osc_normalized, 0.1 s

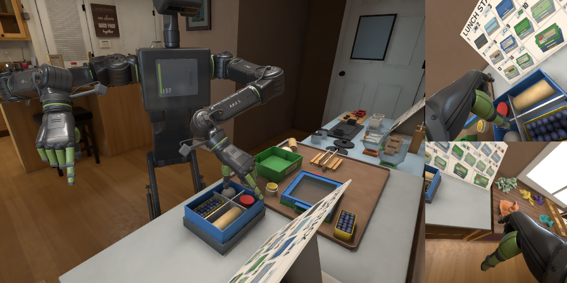R 442 -347 218, -7 0 -100, 100 1 -7, 72, tips 15 -12 123, 15 106 124, 6 44 74, -10 41 66, -21 39 60. L 554 71 121, 4 23 -97, -86 -49 -15, 71, tips 15 12 123, 15 -105 124, 6 -43 74, -10 -41 66, -22 -39 59. Base. Camera 1036 -195 512, -86 31 -40, 34 94 0

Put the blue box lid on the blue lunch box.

[0.000, 0.000, 0.000, 0.000, 0.000, 0.000, -0.49, 0.000, 0.000, 0.000, 0.000, 0.000, 0.000, 0.000, 0.000, 0.000, 0.000, 0.000, 0.000, 0.000, 0.000, 0.000, 0.000, 0.000, 0.000, 0.000, 0.000, 0.000, -0.50, 0.000, 0.000, 0.000, 0.000, 0.000, 0.000, 0.000, 0.000, 0.000, 0.000, 0.000, 0.000, 0.000, 0.000, 0.000, 0.000, -0.002, 0.076]
